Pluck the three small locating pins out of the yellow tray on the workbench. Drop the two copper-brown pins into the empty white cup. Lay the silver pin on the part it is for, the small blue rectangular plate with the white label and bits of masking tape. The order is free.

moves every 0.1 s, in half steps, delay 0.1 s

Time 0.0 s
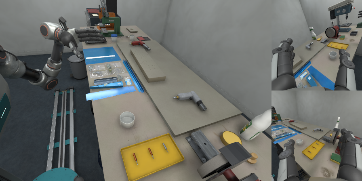C541 R494567254557507582582487444126t500425645i523574647m500574647r477574647e419622164 L453563396591507460460534415126t500576645i523426647m500426647r477426647e367636416

hold
Li500498499r500498499
Li500490495r500490495
Li500486493r500486493
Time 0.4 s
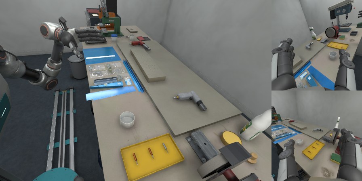C541 R494567254557507582582487444126t500425645i523574647m500574647r477574647e419622164 L453563396591507460460534415126t500576645i523425646m500426647r477425646e367636416

Li500481489r500481489
Li500485491r500485491
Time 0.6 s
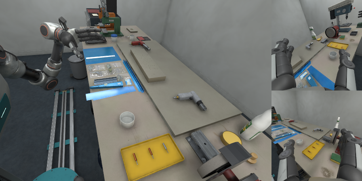C541 R494567254557507582582487444126t500425645i523574647m500574647r477574647e419622164 L453563396591507460460534415126t500576645i523415641m500426647r477415641e367636416

Li500488492r500488492
Li500491493r500491493
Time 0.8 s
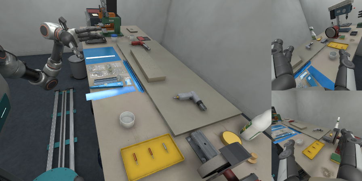C541 R494567254557507582582487444126t500425645i523574647m500574647r477574647e419622164 L453563396591507460460534415126t500576645i523405635m500426647r477405635e367636416

hold
Lt500499500m500501500
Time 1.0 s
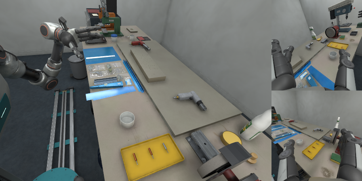C541 R494567254557507582582487444126t500425645i523574647m500574647r477574647e419622164 L453563396591507460460534415126t500576645i523400631m500426647r477400631e367636416

L507508490t500494500m500506500
L519522473501502501500t500488500m500512500
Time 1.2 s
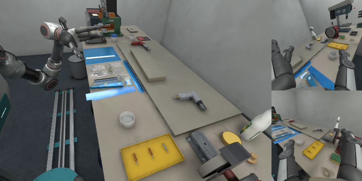C541 R494567254557507582582487444126t500425645i523574647m500574647r477574647e419622164 L453564395591507460460534415126t500575645i523398630m500427647r477398630e367636416

L530534454504508504500t500489500m500511500
L541542439510512507500t500490500m500511500
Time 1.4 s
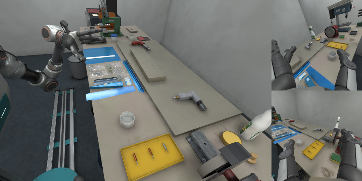C541 R494567254557507582582487444126t500425645i523574647m500574647r477574647e419622164 L455567391591508458458534416114t500567646i523398629m500435647r477398629e368637414

L547548434515518513500t500493500m500511500
L548548432517524517500t500494500m500511500e544486516
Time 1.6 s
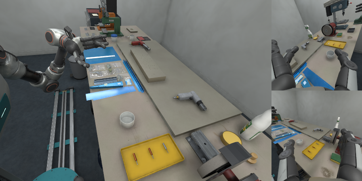C541 R494567254557507582582487444126t500425645i523574647m500574647r477574647e419622164 L460572384588513454453536420102t500562646i523398629m500442647r477398629e370638413

L547548434517526517500t500494499m500511499e555482516
L547546434520526517500t500493499m500511497e561480516
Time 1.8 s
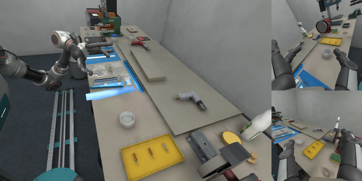C541 R494567254557507582582487444126t500425645i523574647m500574647r477574647e419622164 L466577376582522447443538427092t500559646i523398629m500449647r477398629e374636415

L547544434520524517500t500492499m500512491e568476512
L548546432520524517500t500492500m500513486e572476505
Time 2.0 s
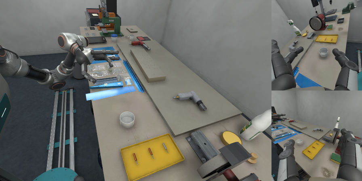C541 R494567254557507582582487444126t500425645i523574647m500574647r477574647e419622164 L471583369575531441434539436080t500555645i523398629m500456645r477398629e381634416

L548546432520526517500t500491499m500512488e576478498
L547544434520526517500t500491496m500511493e579478489
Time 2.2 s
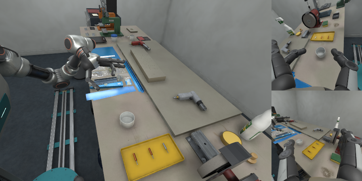C541 R494567254557507582582487444126t500425645i523574647m500574647r477574647e419622164 L476588361567540437426539446067t500550645i523398629m500466635r477398629e389632417

L547546434520526517500t500490492m500510497e581478482
L548546432520524517500t500491489m500506499e581478476
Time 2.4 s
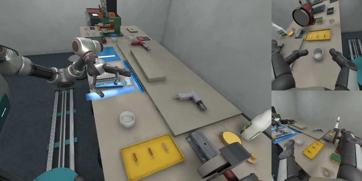C541 R494567254557507582582487444126t500425645i523574647m500574647r477574647e419622164 L481593353558548434418538456055t500544643i523398629m500472631r477398629e397629416

L547544434520524517500t500489487m500505499e581476471
L547544434518524516500t500490491
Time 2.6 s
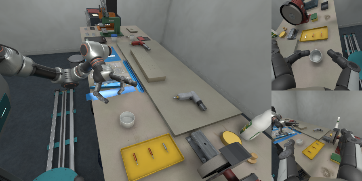C541 R494567254557507582582487444126t500425645i523574647m500574647r477574647e419622164 L486599346548557433412535467043t500537636i523398629m500476631r477398629e406627413

L547546434518524516500t500492495
L544548434520524517500t500493499
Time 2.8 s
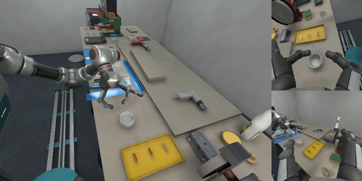C541 R494568254557507582582487444126t500425645i523574647m500574647r477574647e419622164 L491604338538564433408531478035t500531629i523398629m500478630r477398629e415624409

L544550434520524517500t500494500m500501500
L544550434518524516500e568472441
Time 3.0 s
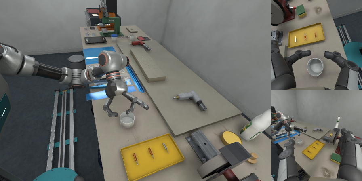C541 R494567254557507582582487444126t500425645i523574647m500574647r477574647e419622164 L496610331526572435404526490031t500527628i523398629m500478630r477398629e423621404

L543554432515522513500t500495499i500502502m500505498r500502502e558478437
L541558431513518510500t500501500i500499500m500501500r500499500e548482438
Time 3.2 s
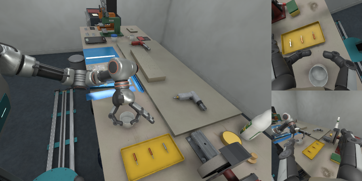C541 R494568254557507582582487444126t500425645i523574647m500574647r477574647e419622164 L500616323516577438402520501028t500525629i523398629m500479630r477398629e431617398

L536558439508510506500t500498499i500502502m500505498r500502502e533492445
L527554451504504501500t500499500i500500499m500498501r500500499e516504456
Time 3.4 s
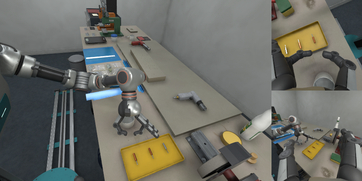C541 R494568254557507582582487444126t500425645i523574647m500574647r477574647e419622164 L505622316509580441402516508025t500524628i523398630m500481630r477398630e437615391

L517548463
L509540475i500498498r500498498
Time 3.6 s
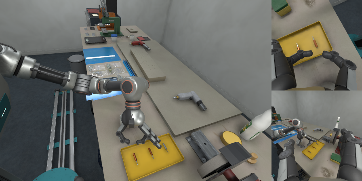C541 R494568254557507582582487444126t500425645i523574647m500574647r477574647e419622164 L507628311507581442402516510024t500523628i523400631m500481630r477400631e439615386

L503526486500498500500i500498498r500498498
hold
